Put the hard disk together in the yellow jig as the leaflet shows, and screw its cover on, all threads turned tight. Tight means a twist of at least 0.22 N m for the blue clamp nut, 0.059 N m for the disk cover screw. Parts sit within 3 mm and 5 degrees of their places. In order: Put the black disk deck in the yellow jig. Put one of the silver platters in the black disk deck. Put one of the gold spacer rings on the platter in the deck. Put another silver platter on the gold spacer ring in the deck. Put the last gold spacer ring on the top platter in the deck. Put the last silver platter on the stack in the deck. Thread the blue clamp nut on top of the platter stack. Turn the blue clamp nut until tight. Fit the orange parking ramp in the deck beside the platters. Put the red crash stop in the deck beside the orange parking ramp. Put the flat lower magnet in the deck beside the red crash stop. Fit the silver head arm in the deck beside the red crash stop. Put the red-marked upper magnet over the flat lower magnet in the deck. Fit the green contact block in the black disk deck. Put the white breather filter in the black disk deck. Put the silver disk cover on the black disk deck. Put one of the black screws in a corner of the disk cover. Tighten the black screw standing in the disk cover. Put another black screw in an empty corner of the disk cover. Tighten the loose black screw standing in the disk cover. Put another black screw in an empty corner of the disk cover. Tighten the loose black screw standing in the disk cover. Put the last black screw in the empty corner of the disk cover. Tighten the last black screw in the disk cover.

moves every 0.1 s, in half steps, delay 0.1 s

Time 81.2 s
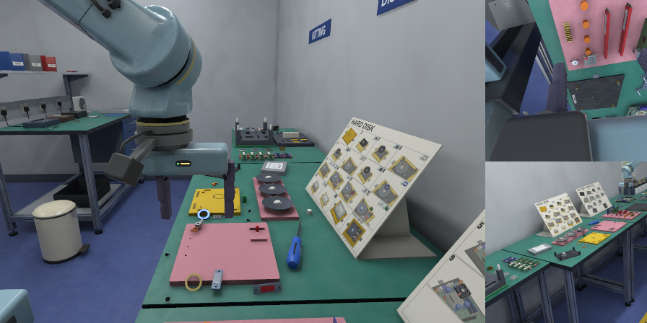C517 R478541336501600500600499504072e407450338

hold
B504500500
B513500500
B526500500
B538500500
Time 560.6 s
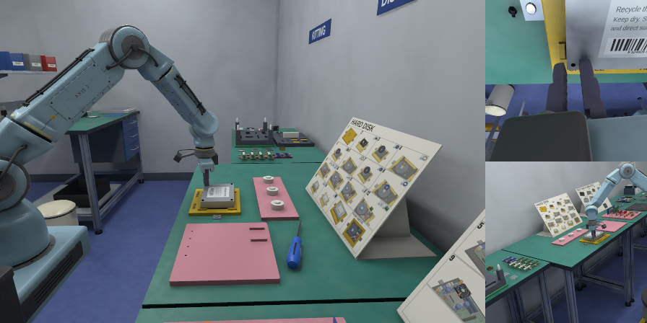C517 R471586483501600500524499403010e428479441

R500498496
R501500498
hold
R500502500500510500500
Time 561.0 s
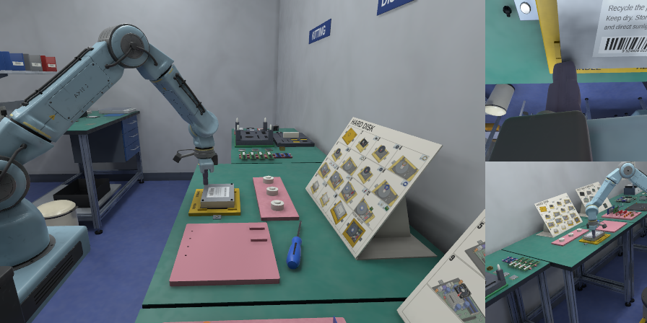C517 R471586482501600500523499403000e428478440

R500500500500524500500
R500500500500534500500
R502500501500540500500
R500500500500540500500
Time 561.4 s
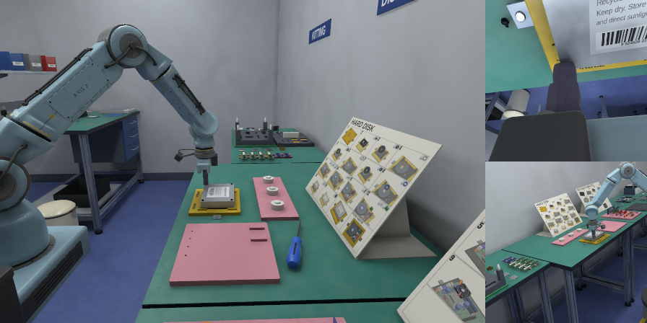C517 R471586482501600500504500400000e427478441

R500500500499534502500
R500500500499522502500
R502502501500514500500
R500500500
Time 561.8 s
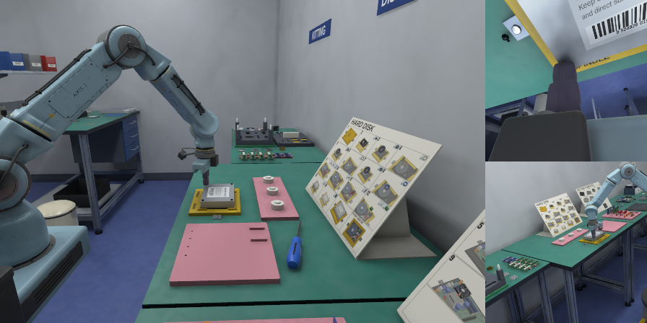C517 R471586482500600499482499402000e425479443

hold
R500500500500500500500
hold
R500498500500500500509
R500486500
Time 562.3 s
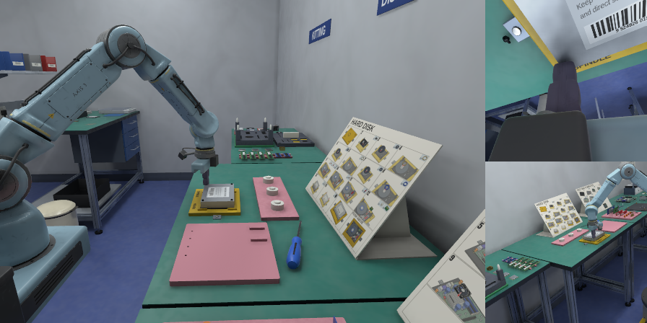C517 R471586482501600500480500402000e425478444

R500476500500502500522
R505478502500514500500
R509486504500528500500
R512492508500542500500
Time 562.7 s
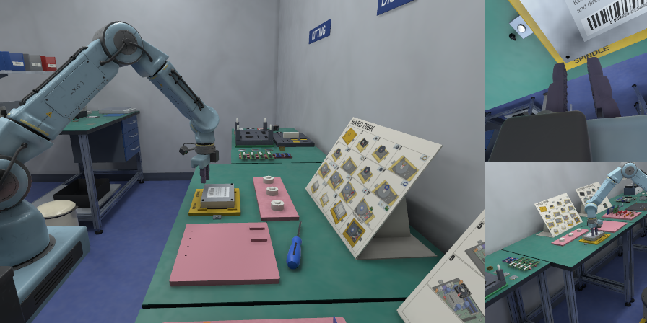C517 R472581482501600500473500404022e423477443

R512494508500554500500
R515496511500558500500
R515496511500560500500e495510515
R516496509500562500500
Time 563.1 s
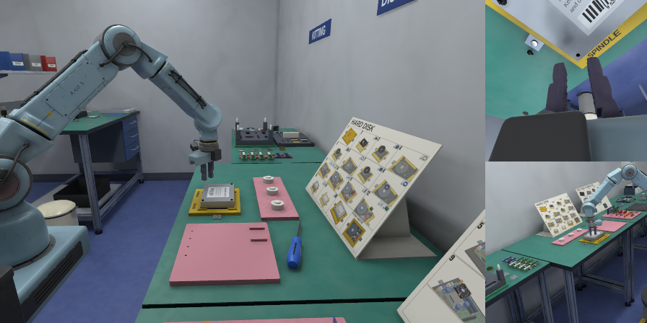C517 R474580484501600500438500422022e421478446

R516500507500562500500
R513504510500562500500
R513506510500562500500
R516508509500558500500
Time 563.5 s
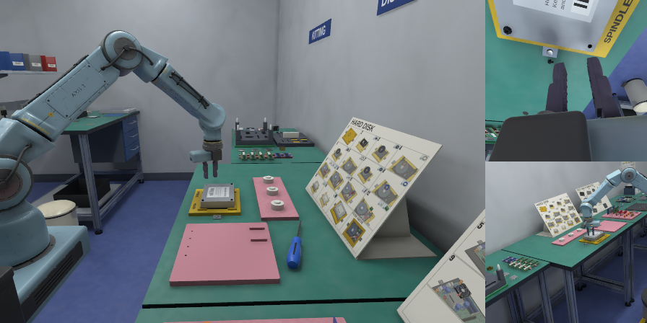C517 R477580486501600500409501459022e420482451

R518514508500554500500
R517524510500540500500
R517532510500526500500
R517534510500514500500
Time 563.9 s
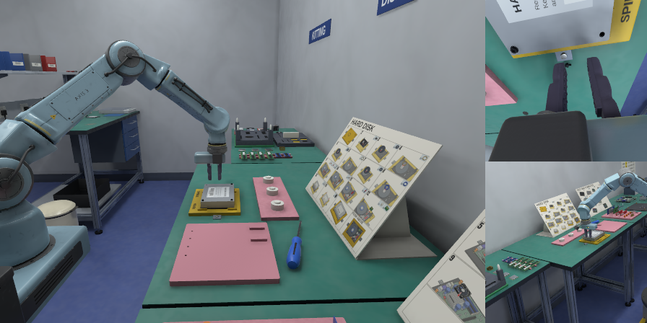C517 R481583488501600500400501491022e420487456

R514532508
R506518505
R502506501
hold
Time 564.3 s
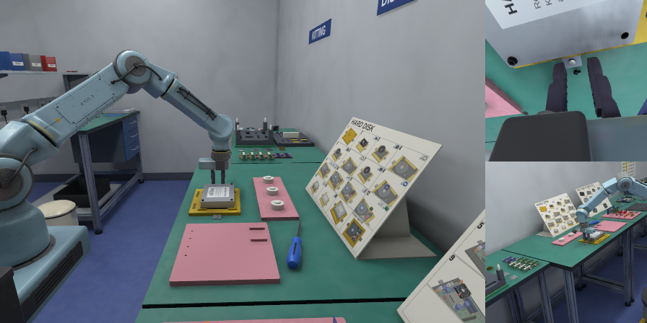C517 R483589490501600499400501497022e423493459

R500500500
R501500503500500500492
R500502511
R497504521
R496506529501500498500
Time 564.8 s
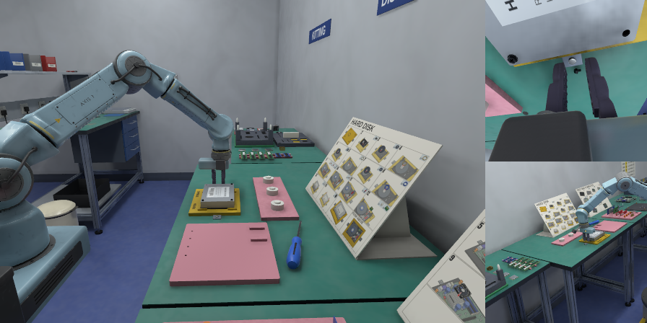C517 R483589491501600500400501497016e423493459

R496508529
R497510521
R499510513
hold
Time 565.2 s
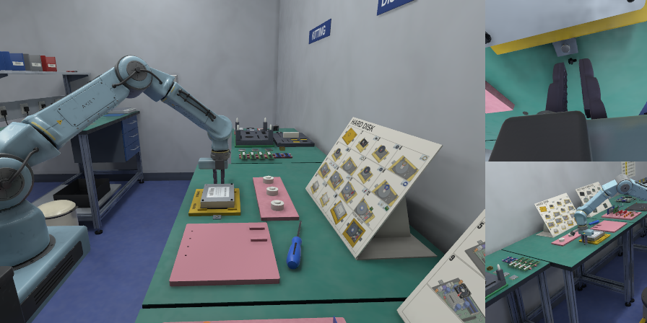C517 R483591496501600500400501497014e422496462

hold
hold
R500502500
R501504498
R499506497
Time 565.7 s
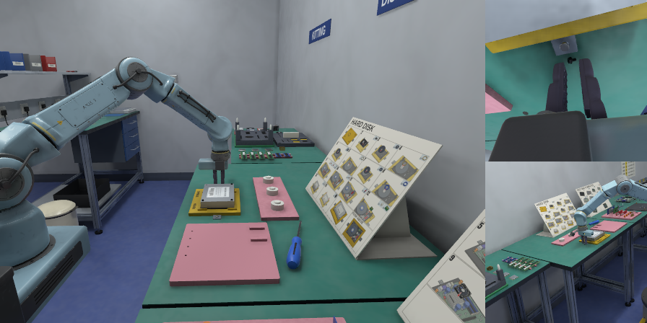C517 R482592497502600500400502497014e422497462

R498510499
R500510500
R500510500
R500508500
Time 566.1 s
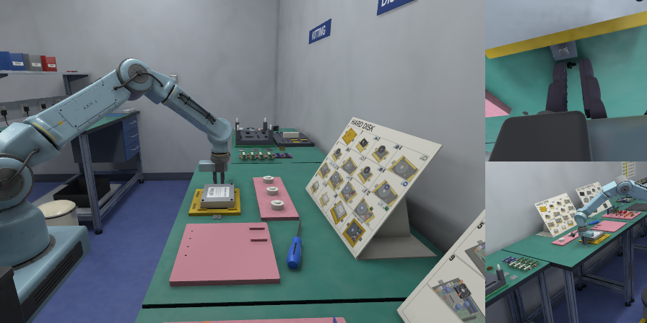C517 R482594497502600500400502497014e422498463

hold
hold
R500500500
hold
R500500500500500500493
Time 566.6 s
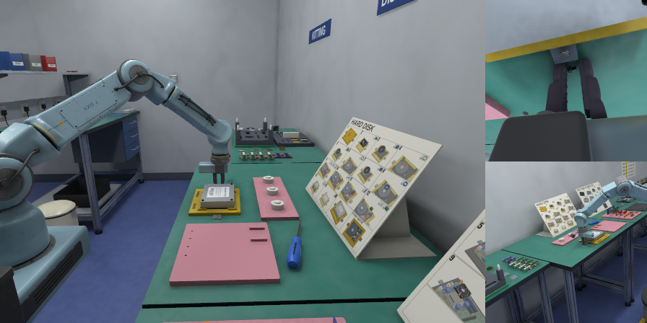C517 R482595497502600500400502497014e422499463

hold
R497500501
hold
hold
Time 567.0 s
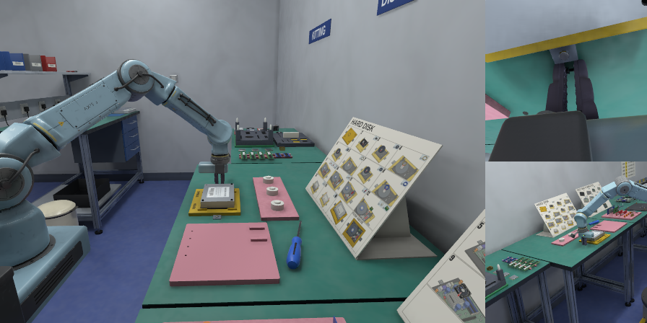C517 R482595497502600500400502497009e422499463

R500500500500500500497
hold
hold
hold
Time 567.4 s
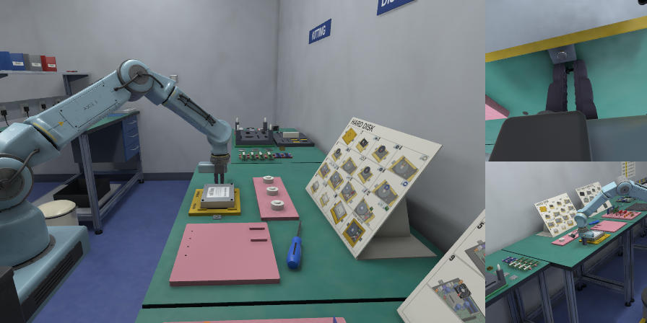C517 R482595497502600500400502497008e422499463

R500492500
R499486502
R487492510
R477502516
R480508515
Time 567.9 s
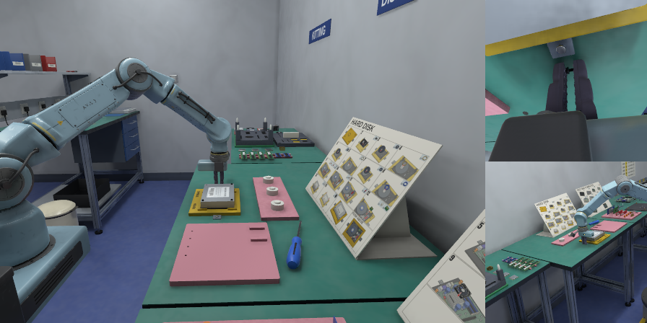C517 R481593498502600500400502497008e421497463

R490510509
R494508504
hold
hold
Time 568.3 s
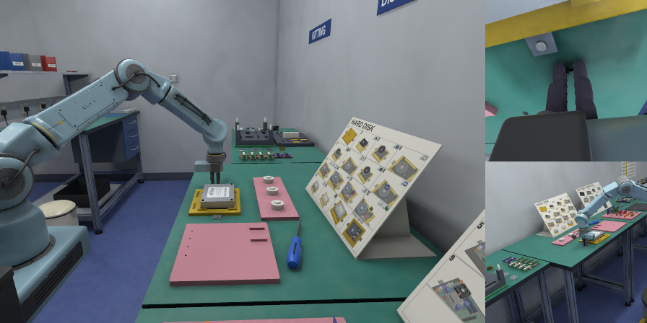C517 R478595500502600500400502497008e419498464

hold
R504500500500500500508
R506500501
hold
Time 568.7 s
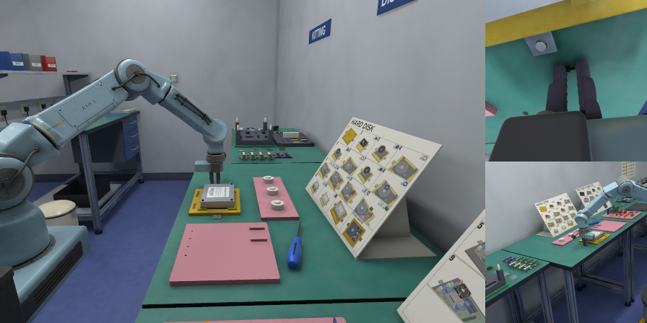C517 R478595500502600500400502497015e419498464

hold
hold
R502488501
R500474500
R496460498500498500500
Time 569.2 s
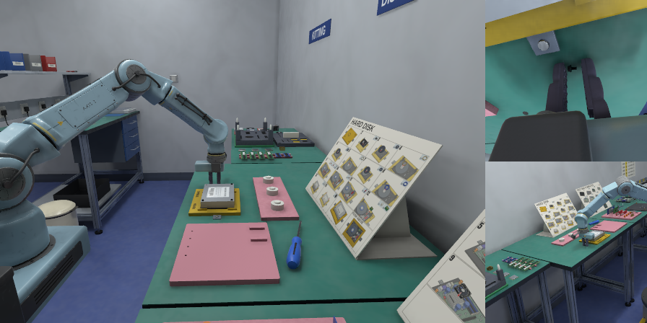C517 R479594500502600500400502497016e420498464

R491454496500496500506
R491452496500486500500
R490458498500472500500
R494474499500454500500e508476477
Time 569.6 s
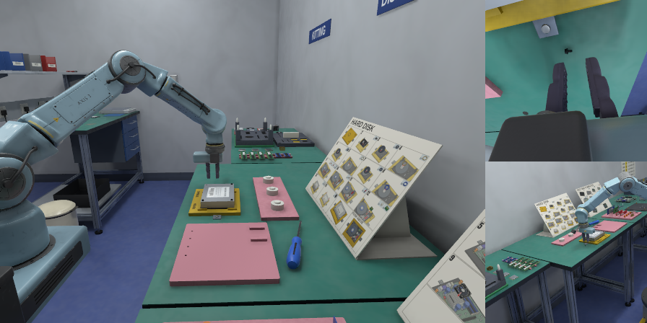C517 R477584499502600500400502492022e417492462

R496488498500442500500
R499494497500436500500
R498498499498434499500
R498498499498432499500
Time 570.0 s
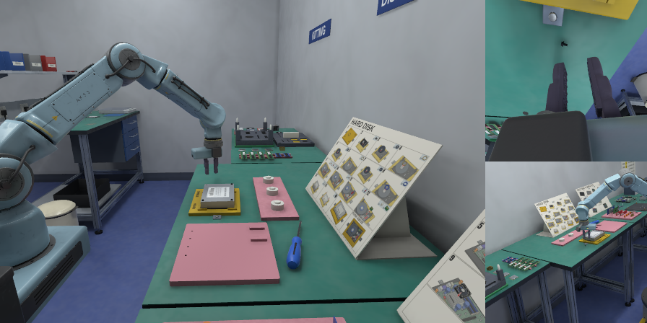C517 R476581499501600500412502453022e419488457

R498498499500432500500
R498498499500434500500
R498500499500434500500
R497498501500434500500
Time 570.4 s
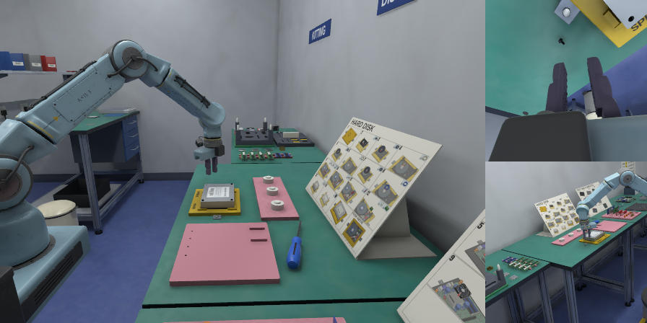C517 R476580499502600500446501416022e422486454

R500498500500434500500
R500498500500434500500
R498498499500434500500
R498498499498434499500
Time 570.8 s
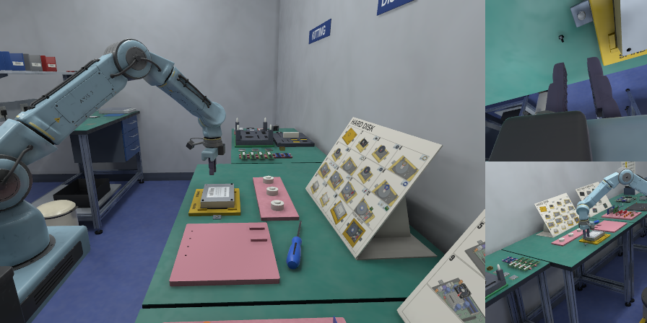C517 R476580499501600500487500401022e426485450

R498498499498434499500
R498500499500434500500e520500480
R498498499500432500500
R498498499500434500500
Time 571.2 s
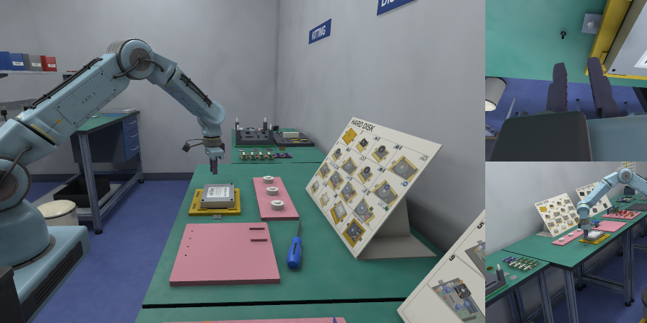C517 R475580499501600500542499409022e429485447

R497498501500434500500
R497500501500434500500
R497502501500434500500
R498502499500434500500
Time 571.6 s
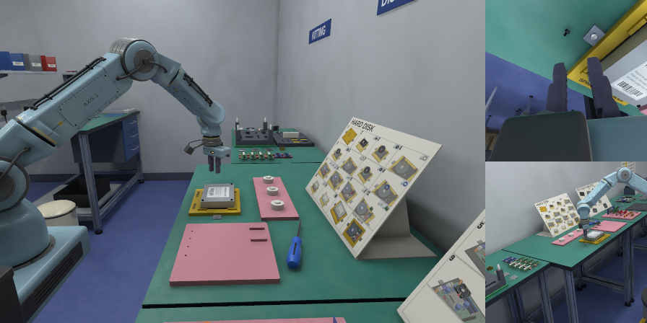C517 R475580499501600500581499441022e432485443

R498500499500434500500
R498500499500432500500
R498500499500432500500
R498500499500434500500
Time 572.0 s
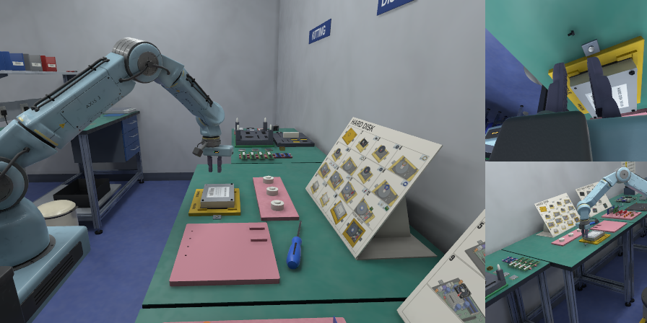C517 R474580499501600499599499488022e435486441

R497500501500434500500
R497502501500434500500
R498502499500434500500e518506484
R498500499501432498500
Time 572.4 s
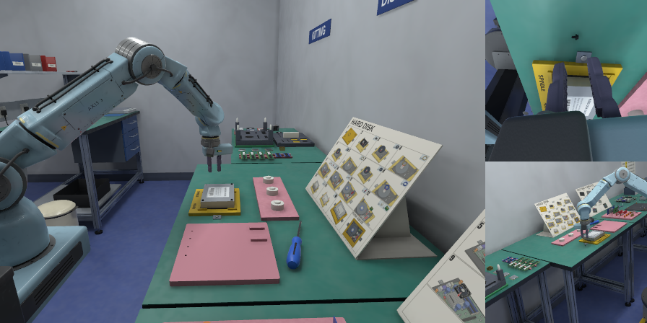C517 R474580499501600499593500537022e438487438

R498500499501434498500
R497500501500434500500
R498502499500434500500
R498500499500434500500
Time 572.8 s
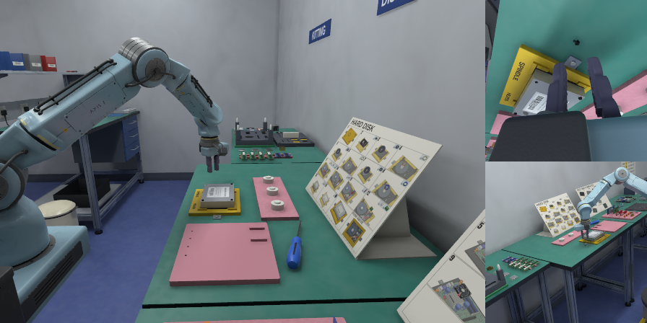C517 R473580499501600499563500578022e441488435

R496502498498434499500
R498506499498438499500
R496512498500444500500
R495524498500460500500
